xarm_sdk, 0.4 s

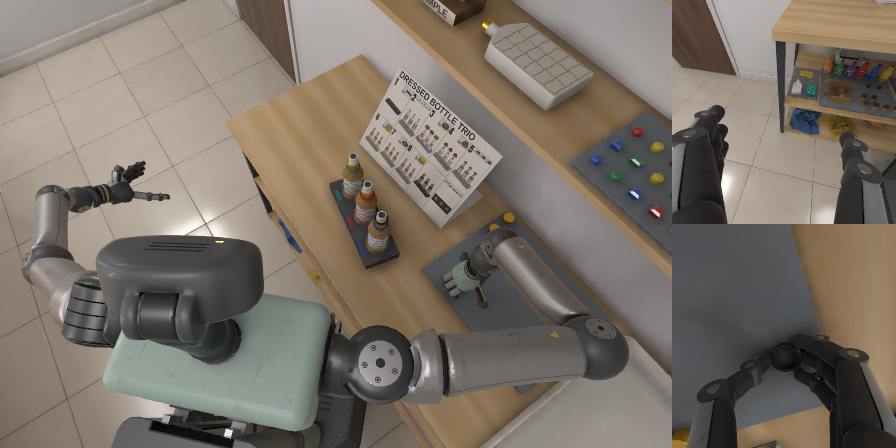R 385 -460 26, -1 2 -100, -45 89 2, 32, tips 0 -23 144, 23 20 146, 0 27 147, -23 18 145. L 565 576 18, 69 -46 -56, -58 -81 -6, 126, tips 0 76 145, 23 -74 146, 0 -73 147, -23 -74 147. Base. Camera -6 -199 1155, 42 10 -90, 19 -98 -3
right.set_servo_cartesian([385.1, -460.5, 26.4, 178.9, 0.2, -153.1])
right.set_gripper_position(219)
right.move_thumb(0.0, -23.4, 143.9)
right.move_index(23.0, 19.9, 145.6)
right.move_middle(0.0, 26.8, 146.7)
right.move_ring(-23.0, 18.0, 145.4)
left.set_servo_cartesian([564.6, 575.7, 17.8, -174.0, -55.5, -40.7])
left.set_gripper_position(850)
left.move_thumb(0.0, 75.5, 145.1)
left.move_index(23.0, -73.9, 146.5)
left.move_middle(0.0, -73.3, 147.0)
left.move_ring(-23.0, -74.5, 146.5)
base.move(0.0, 0.0, 0.0)

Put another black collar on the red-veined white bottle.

right.set_servo_cartesian([392.5, -447.4, 92.2, 178.9, 0.2, -153.2])
right.set_gripper_position(118)
right.move_thumb(0.0, -18.0, 142.5)
right.move_index(23.0, 19.5, 145.4)
right.move_middle(0.0, 20.7, 145.6)
right.move_ring(-23.0, 17.7, 145.2)
left.set_servo_cartesian([564.6, 575.8, 17.9, -174.0, -55.6, -40.7])
left.move_thumb(0.0, 75.5, 145.3)
left.move_index(23.0, -73.9, 146.8)
left.move_middle(0.0, -73.3, 147.2)
left.move_ring(-23.0, -74.1, 146.7)
base.move(0.0, 0.1, 0.0)
